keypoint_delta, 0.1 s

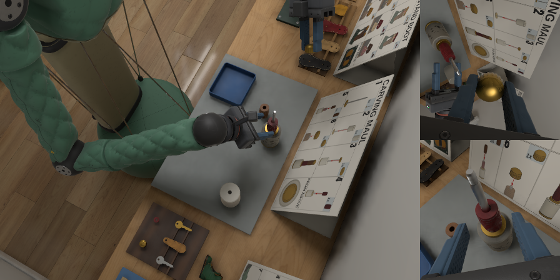R 76 1054 449, 70 64 31, 40 0 -91, 54. L 192 862 582, 6 71 -71, 56 -61 -56, 31. Camera 1213, -7 93 36, 100 8 0

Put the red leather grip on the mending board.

R515514507502500496499500504 L500500500483518518518481483
